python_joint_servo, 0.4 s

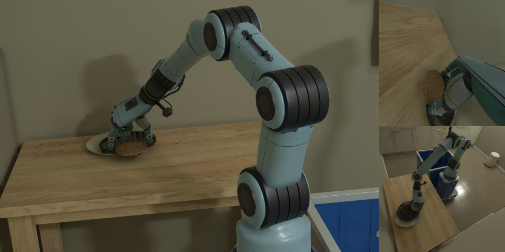R joints 70 -17 77 61 51 40 -122, 563 -583 52, 3 -42 -91, 99 14 -3, 66, tips 18 -1 148, 18 113 149, 8 52 88, -11 48 78, -25 46 70. Camera 501 1192 761, -6 -93 -35, -99 9 -6
arm.servo_j([1.226, -0.302, 1.352, 1.062, 0.886, 0.699, -2.122])
arm.gripper.move(0.066)
arm.move_thumb(0.018, -0.001, 0.148)
arm.move_index(0.018, 0.113, 0.149)
arm.move_middle(0.008, 0.052, 0.088)
arm.move_ring(-0.011, 0.048, 0.078)
arm.move_little(-0.025, 0.046, 0.070)

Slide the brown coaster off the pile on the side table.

arm.servo_j([1.227, -0.326, 1.364, 1.078, 0.892, 0.709, -2.143])
arm.gripper.move(0.075)
arm.move_thumb(0.018, -0.007, 0.148)
arm.move_index(0.018, 0.119, 0.149)
arm.move_little(-0.025, 0.046, 0.071)
